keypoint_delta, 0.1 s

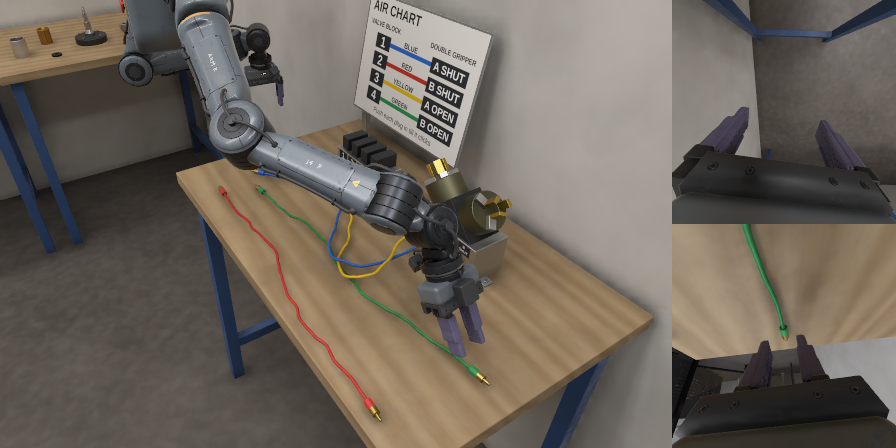R 212 687 577, 32 86 -41, 79 0 61, 36. L -232 705 1558, 0 100 0, -92 0 -39, 94. Base. Camera 747, 0 61 80, 100 1 0

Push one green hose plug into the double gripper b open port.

R507515495499499498500500498 L500500500 B500500500
